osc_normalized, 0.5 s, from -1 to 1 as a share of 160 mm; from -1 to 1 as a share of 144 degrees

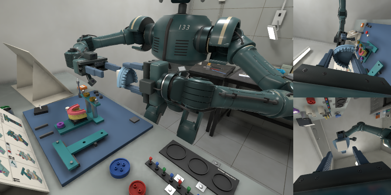R 451 -33 1099, 0 100 -3, -100 0 -2, 64. L 451 50 1101, 1 -100 -3, 2 3 -100, 56. Base. Camera 759 342 1249, -72 -52 -46, -60 80 3

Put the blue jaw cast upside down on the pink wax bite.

[0.000, 0.009, 0.004, 0.006, 0.005, -0.002, -0.16, -0.003, 0.000, 0.010, -0.005, 0.003, -0.002, 0.16, 0.000, 0.000, 0.000]
